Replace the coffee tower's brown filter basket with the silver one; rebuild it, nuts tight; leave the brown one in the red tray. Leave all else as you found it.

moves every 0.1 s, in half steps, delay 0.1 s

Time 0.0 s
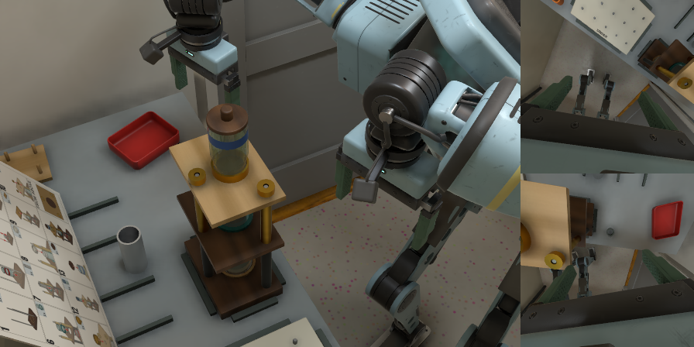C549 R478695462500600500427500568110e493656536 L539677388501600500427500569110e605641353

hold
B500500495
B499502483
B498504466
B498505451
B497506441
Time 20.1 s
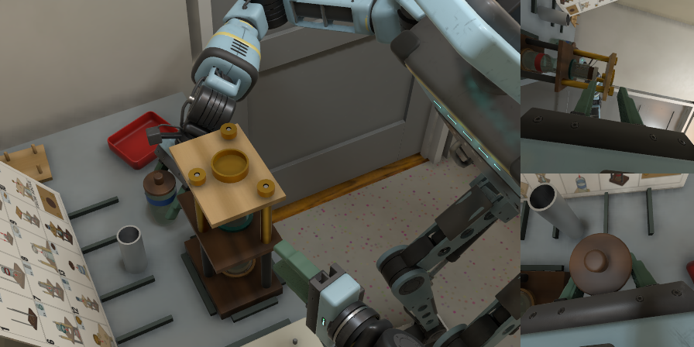C549 R453756454452579462438500578069e504703548 L507699390437500578500400500036e611716319

hold
R503494503
R512476508
R518458515
R522446516
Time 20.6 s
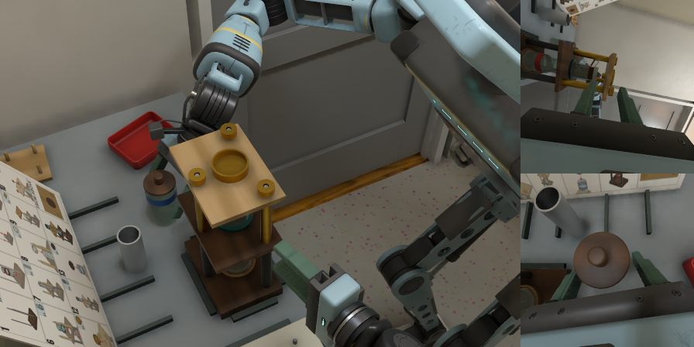C549 R454752456452579462438500578080e504702549 L507699390437500578500400500036e611716319

R521442513
R517440512501502496500
R513434511501506492460
R513420511499516483460e494462498
R516410510498524476460
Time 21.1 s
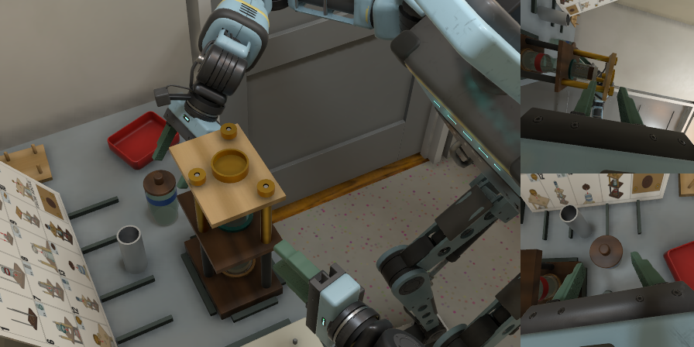C549 R460732460455582465443504582062e505693553 L507699390437500578500400500036e611716319

R513402506499528472472
R509400503501530471500
R510398497501530471500
R511400487503530473500e475444443
R515408469505532474500
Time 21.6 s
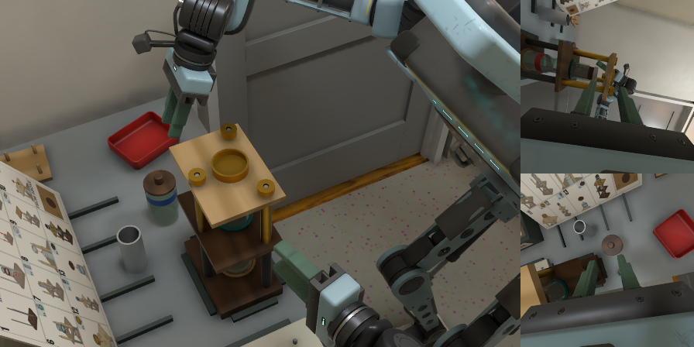C549 R462705459470593476471515595034e500681542 L507699390437500578500400500036e611716319

R519418450506534475500
R524436430506532477500e482440397
R528454417508532477500e495430397
R533470410507534479500e505430398
R532484405509534480500e509450391
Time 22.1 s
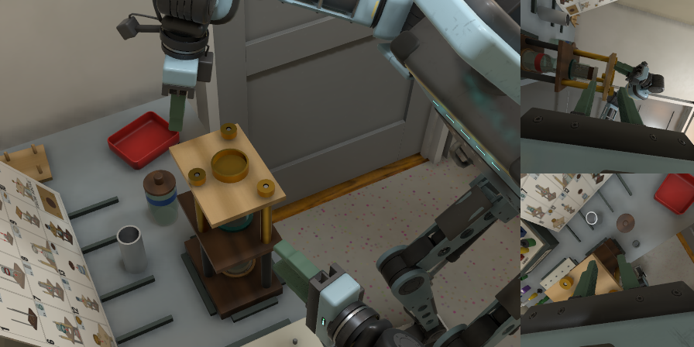C549 R470689440487599490506511599034e497663514 L507698390437500578500400500036e611716319

R532496405511532480500e516462389
R530504413510530484500e521470395
R523504434506524487500e519486420
R515504456504516493500
R505504479503508497500
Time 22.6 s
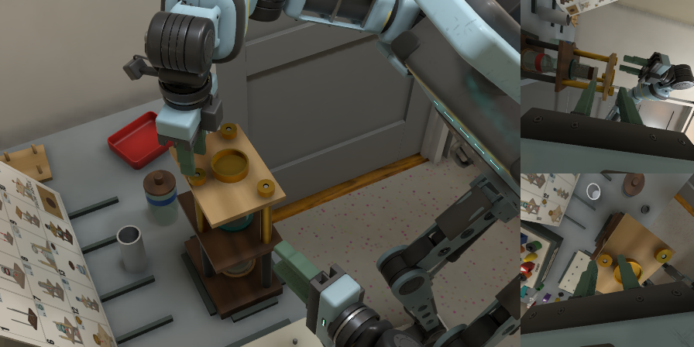C549 R477689419500600500532500595034e501657489 L507698390437500578500400500036e611716319

hold
hold
hold
R501514504
R500528506
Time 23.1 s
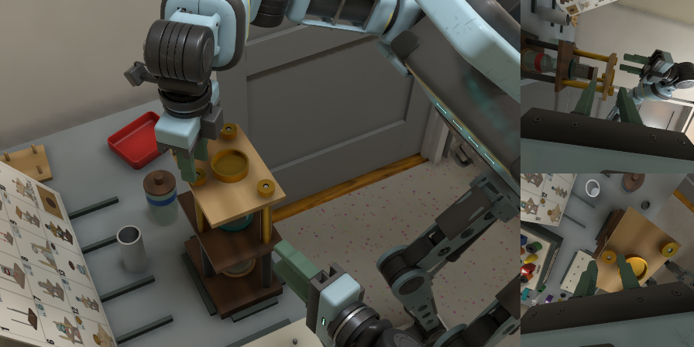C549 R477689419500600501532499595034e502657488 L507698390437500578500400500036e611716319

R500532506
R501528504
R499516502
R500504500
hold
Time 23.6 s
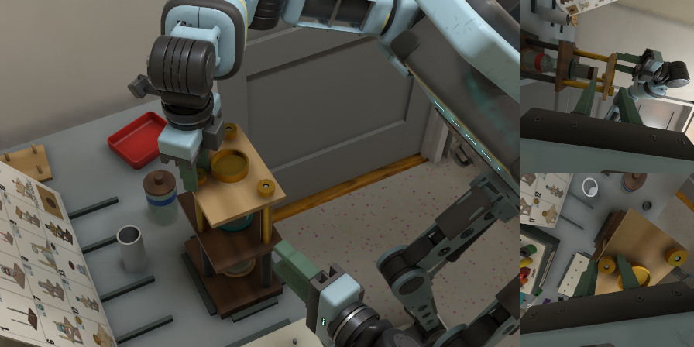C549 R477696420500600501532499595034e499661491 L507699390437500578500400500036e611716319

R500500500500500500481
hold
hold
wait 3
R501500503500450500500
R499500502500400500500e499502502
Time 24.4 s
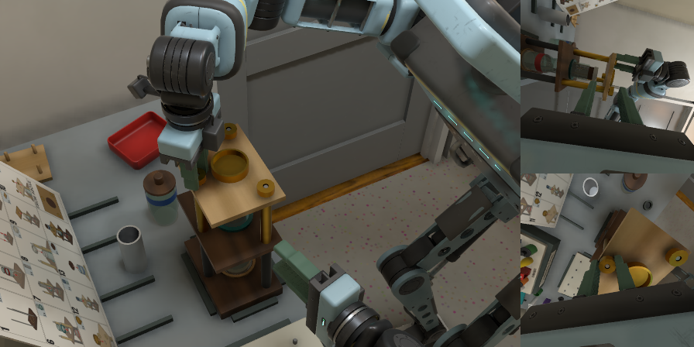C549 R477696420500600501528499596026e499661491 L507699390437500578500400500036e611716319

R499500502500384500500
R501500503500382500500
R501500503500382500500
R501500503500382500500e497506497
R501500503501382498500
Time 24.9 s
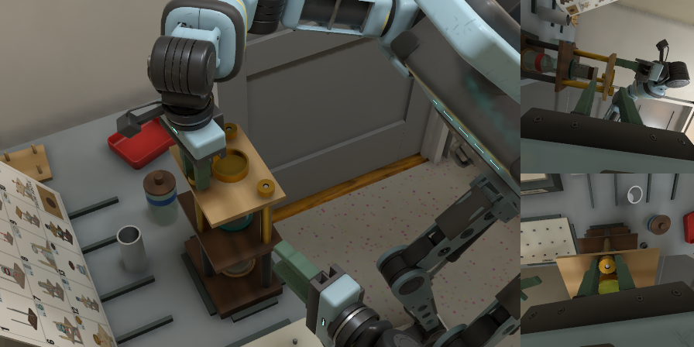C549 R477696420500600500427500568026e499663490 L507699390437500578500400500036e611716319

R501500503501382498500e500502500
R501500504500384500500
R499500504500384500500
R499500504503382499500
R499500502502382501500e501502498
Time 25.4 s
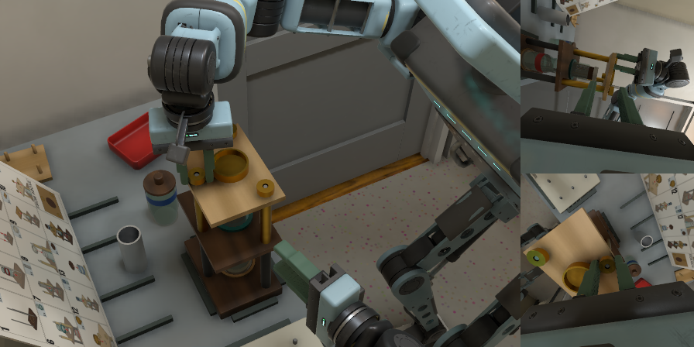C549 R477696420500600500406500465026e498665490 L507699390437500578500400500036e611716319

R499500504500382500500
R499500504500384500500
R499500502502384501500e499504496
R499500502502384501500
R499500502500382500500e500498500
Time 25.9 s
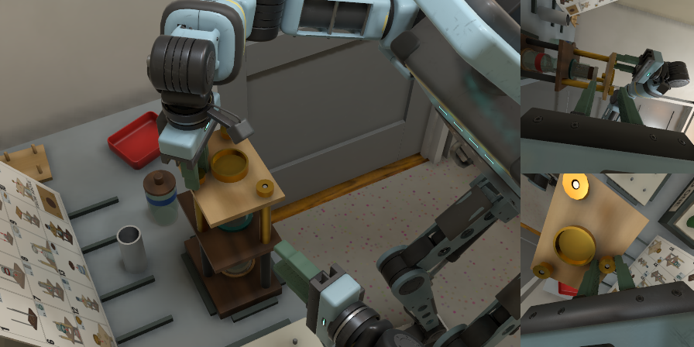C549 R477696420500600500480500402026e498666490 L507698390437500578500400500036e611716319

R499500502500382500500
R499500502500384500500
R500500500500392500500
R500500500500432500500
hold
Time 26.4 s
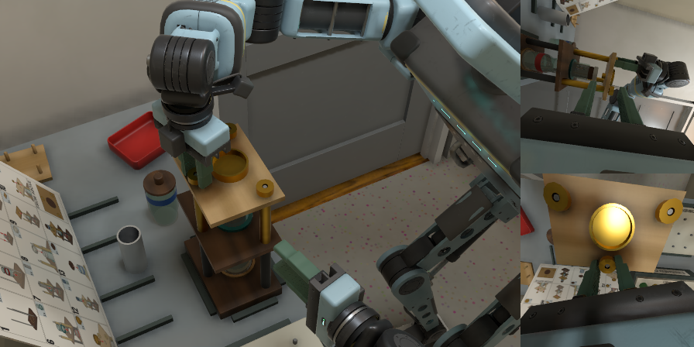C549 R477696420500600500577500437026e498668489 L507699390437500578500400500036e611716319

hold
R500500500500500500500
R500500500500508500510e503488505
R500498500500550500507e509458511
R500496500500594500500e516442516
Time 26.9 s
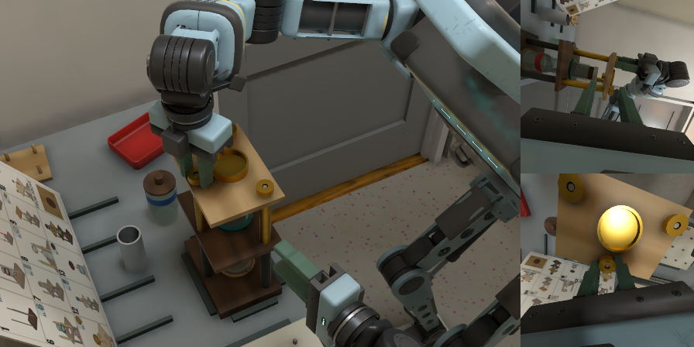C549 R477696420501600500579500439034e499664490 L507699390437500578500400500036e611716319

R500488500500612500500
R500484500500616500500e511474499
R498482499500618500500e511476499
R500486500500618500500e509478499
R502492501500616500500
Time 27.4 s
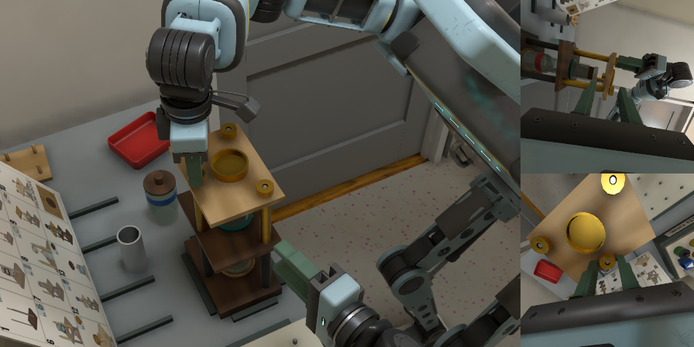C549 R477692420500600500484500401033e502655491 L507698390437500578500400500036e611716319

R500496500500616500500
R498502499500616500500e506488502
R500502500500616500500
R502498501500616500500
R500500500500616500500e507486498
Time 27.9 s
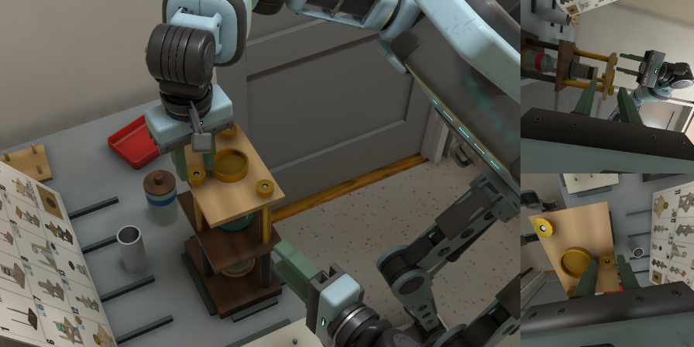C549 R477692420500600500404500470033e503652492 L507699390437500578500400500036e611716319

R500502500501610498500
R500502500500604500500
R500508500500606500500
R500516500500612500500
R500516500500616500500e503492503
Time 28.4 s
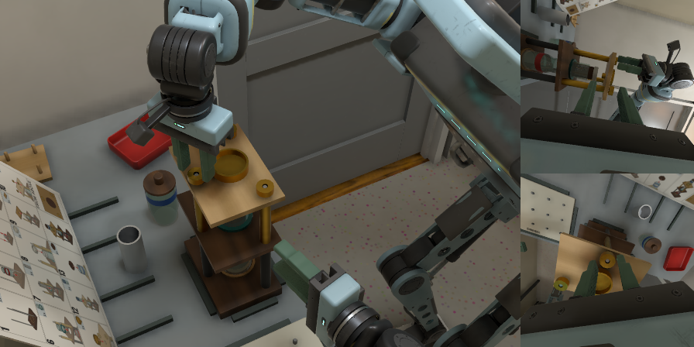C549 R477693420500600500420500560033e504650492 L507698390437500578500400500036e611716319

R500514500500618500500e507486504
R500508500500616500500e508484501
R501504498500614500486e511484499
R501500498498582499500
R500498500500534500500
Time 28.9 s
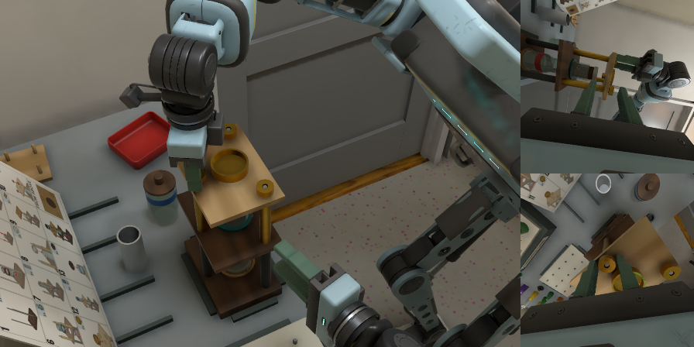C549 R477696420500600501517499599032e506647492 L507699390437500578500400500036e611716319

R500500500500508500500
R500500500500500500500
R500500500500464500492
R499500502500416500500e493512502
R499500502500390500500
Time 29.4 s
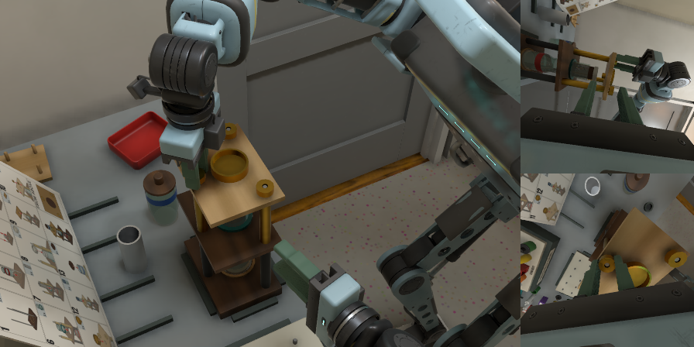C549 R477696420500600501522499598024e506647492 L507699390437500578500400500036e611716319

R500500500500384500500e491516501
R500500500500382500500
R500500500500382500500e492514499
R500500500500384500500
R500500500500384500500e494512500
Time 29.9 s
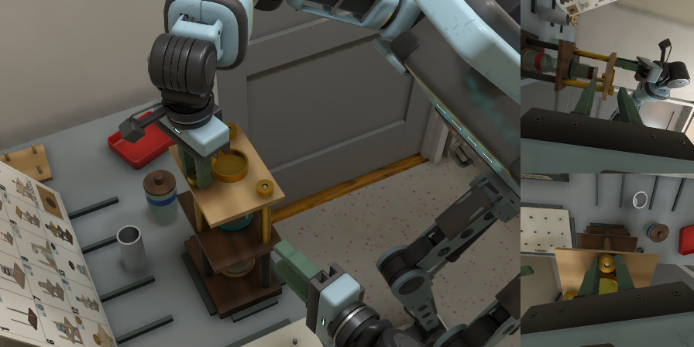C549 R477696420500600500417500556024e503653492 L507698390437500578500400501036e611716319

R500500500500384500500
R501500498500382500500
R501500498500382500500e496512499
R501500498500384500500
R503500499500384500500e496510499
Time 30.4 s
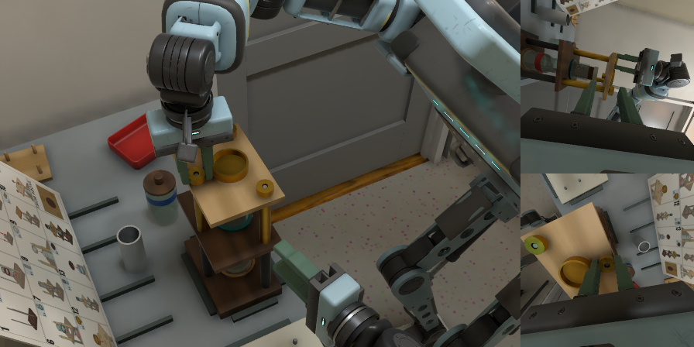C549 R477695420500600500413500450024e501656492 L507699390437500578500400500036e611716319

R503500499500382500500
R502500501500382500500e496510501
R502500501500384500500
R502500501500384500500e496510499
R502500501500382500500
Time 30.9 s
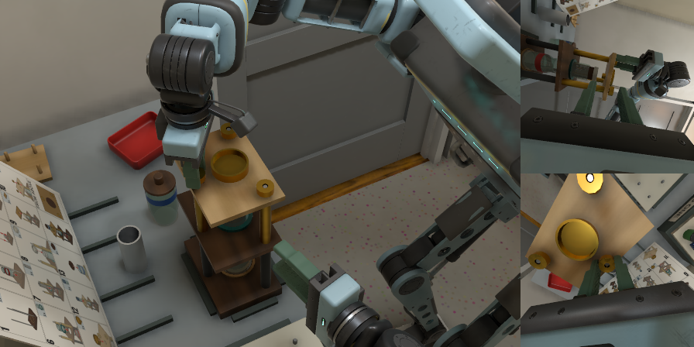C549 R477695420500600500506500400024e500659491 L507699390437500578500400500036e611716319

R502500501500382500500e497508501
R502500501500384500500
R501500503500418500500
R501500503500466500500
hold
